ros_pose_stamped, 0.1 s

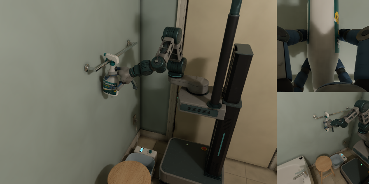R 575 300 1049, 89 1 -45, 31 71 63, 71, tips 0 -48 157, 49 0 157, 0 43 157, -42 0 157. Camera 5 1286 1589, 32 -81 -49, -93 -36 0
pose: {position: {x: 0.5750, y: 0.3004, z: 1.0494}, orientation: {x: 0.324, y: 0.788, z: 0.203, w: 0.483}}
gripper: {position: 0.0712}
thumb: {thumb_x: 0.0000, thumb_y: -0.0477, thumb_z: 0.1565}
index: {index_x: 0.0488, index_y: 0.0000, index_z: 0.1571}
middle: {middle_x: 0.0000, middle_y: 0.0425, middle_z: 0.1568}
ring: {ring_x: -0.0419, ring_y: 0.0000, ring_z: 0.1572}

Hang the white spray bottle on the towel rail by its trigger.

pose: {position: {x: 0.5750, y: 0.2996, z: 1.0453}, orientation: {x: 0.324, y: 0.788, z: 0.202, w: 0.483}}
gripper: {position: 0.0565}
thumb: {thumb_x: 0.0000, thumb_y: -0.0295, thumb_z: 0.1524}
index: {index_x: 0.0188, index_y: 0.0010, index_z: 0.1471}
middle: {middle_x: -0.0030, middle_y: 0.0104, middle_z: 0.1443}
ring: {ring_x: -0.0128, ring_y: 0.0010, ring_z: 0.1462}
